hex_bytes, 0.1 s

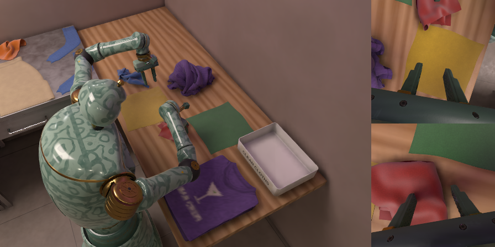R -65 1158 937, 18 95 25, 82 -1 -57, 65. L -211 1003 1130, 12 96 -23, -88 0 -47, 40. Base. Camera 1984, -3 77 64, 100 3 0

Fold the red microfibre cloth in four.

7FC800808800800800697800800800800800800A31800800800
